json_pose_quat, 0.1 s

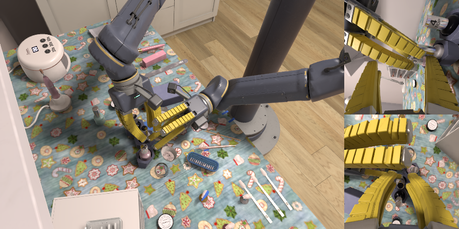R 749 -76 76, 8 38 -92, 98 -22 0, 25. L 758 -43 98, 97 -23 2, -4 -26 -97, 105. Camera 976 173 646, -45 -33 -83, -61 79 2
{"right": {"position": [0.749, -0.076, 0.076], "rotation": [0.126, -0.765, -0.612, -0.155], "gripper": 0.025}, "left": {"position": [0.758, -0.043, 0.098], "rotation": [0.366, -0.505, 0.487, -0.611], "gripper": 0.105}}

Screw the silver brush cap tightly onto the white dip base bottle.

{"right": {"position": [0.743, -0.076, 0.076], "rotation": [0.155, -0.628, -0.752, -0.127], "gripper": 0.024}, "left": {"position": [0.756, -0.043, 0.089], "rotation": [0.370, -0.503, 0.495, -0.604], "gripper": 0.108}}
